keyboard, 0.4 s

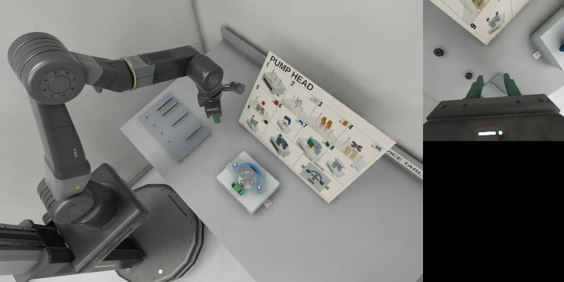R -106 821 444, 0 100 -1, 5 -1 -100, 46. Camera 941, -14 91 38, 99 15 0

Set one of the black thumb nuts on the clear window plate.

> a30 f26 w69 q15 x4
